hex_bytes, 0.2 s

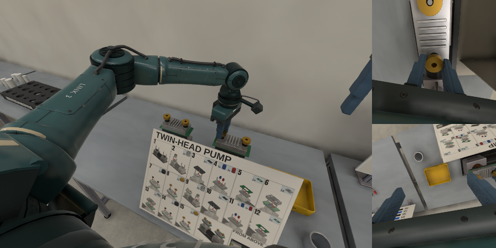R 294 130 170, 0 100 0, -88 0 48, 110. L 130 392 420, 0 100 0, -67 0 -75, 28. Base. Head 29 40. Camera 607, 0 64 76, 100 0 0

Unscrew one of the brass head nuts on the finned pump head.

8008008008008008000007FE8047FE7FE802301FEF800800800800800
